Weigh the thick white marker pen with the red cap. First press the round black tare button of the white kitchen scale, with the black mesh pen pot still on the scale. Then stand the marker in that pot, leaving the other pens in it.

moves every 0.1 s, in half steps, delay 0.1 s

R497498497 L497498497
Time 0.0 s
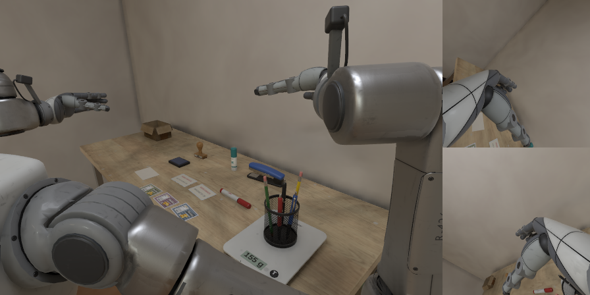C521 R529517368444509582583502556104t509490633i525612635m507613635r489613631e545597302 L411533434588512545545504411104t509510633i525388635m506387635r489387631e300535416

Rt501505501i500504499m500501500
Rt504527505i501516493m500510499r500504499
Rt511565500i503531482m499525495r498513496
Rt517593479i504536474m499537487r495532484
Rt517585465i503525479m498539478r494532482
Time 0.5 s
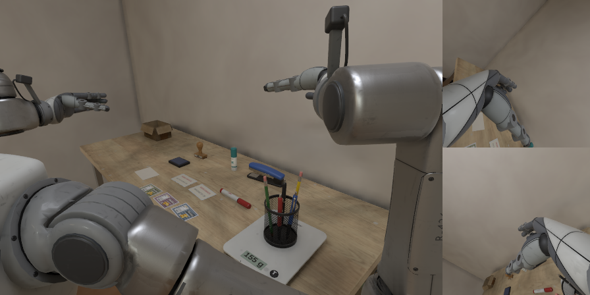C521 R529517368444509582583503556073t519551635i528641619m506638630r486629626e545597302 L411533434588512545545504411104t509510633i525388635m506387635r489387631e299535416

Rt511551469i501511488m499522485r494527479
Ri500506494m499510491r497510492
Rt502507493i499502498m500502499
Rt499496500i493478517m499473517r501486511
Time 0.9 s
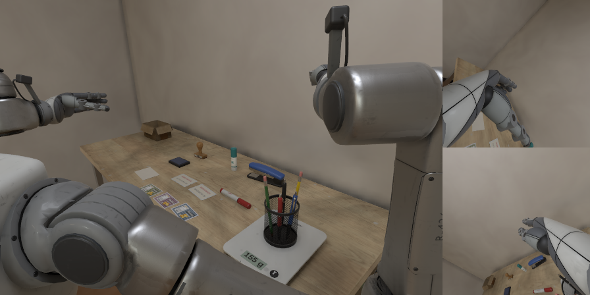C521 R529517368444509582583503556039t530602604i528652609m505662614r481654609e545597302 L411533434588512545545504411104t509510633i525388635m506387635r489387631e299535416

Rt497479498i490439530m499422518r503440521
Rt494459490i492412523m501394481r506401494
Rt494454484i497431508m503419449r507412457
Rt497470483m503465451r506453444
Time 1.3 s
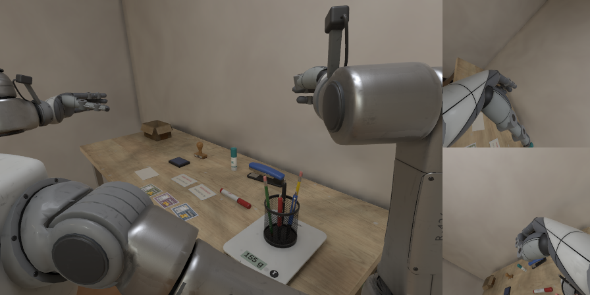C521 R529517368444509582583503556000t524563600i517574639m505553604r487554607e545597302 L411533434588512545545504411104t509510633i525388635m506387635r489387631e299535416

Rt499487488i501483497m501494477
Rt499494496m500499494
Rt500496498i500495499m500500498r500500496
Ri500495498 Li499500500m500502500
